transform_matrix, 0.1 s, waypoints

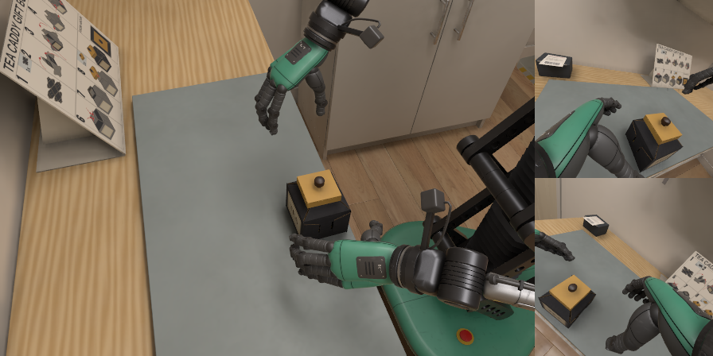R 524 -114 183, -3 12 -99, 98 19 0, 82, tips 16 -2 124, 21 95 126, 4 95 125, -12 96 122, -27 92 108. L 517 90 108, -2 -80 -60, -100 2 0, 96, tips 15 21 118, 21 -115 119, 4 -115 120, -12 -116 117, -28 -113 96. Base. Camera 712 455 742, -14 -62 -77, -97 25 -2
right matrix: -0.187 0.982 -0.027 0.524 0.975 0.189 0.119 -0.114 0.122 -0.004 -0.993 0.183; gripper: 0.082; thumb: 0.016 -0.002 0.124; index: 0.021 0.095 0.126; middle: 0.004 0.095 0.125; ring: -0.012 0.096 0.122; little: -0.027 0.092 0.108
left matrix: -0.015 -1.000 -0.019 0.517 -0.604 0.025 -0.797 0.090 0.797 -0.001 -0.604 0.108; gripper: 0.096; thumb: 0.015 0.021 0.118; index: 0.021 -0.115 0.119; middle: 0.004 -0.115 0.120; ring: -0.012 -0.116 0.117; little: -0.028 -0.113 0.096
base: 0.000 0.000 0.000

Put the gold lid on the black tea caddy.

right matrix: -0.258 0.965 -0.047 0.529 0.951 0.262 0.163 -0.167 0.169 -0.003 -0.986 0.183; little: -0.028 0.095 0.106
left matrix: -0.135 -0.989 -0.060 0.520 -0.854 0.147 -0.499 0.141 0.502 -0.016 -0.865 0.148; thumb: 0.016 0.022 0.118; little: -0.028 -0.112 0.096
base: -0.001 0.000 0.000
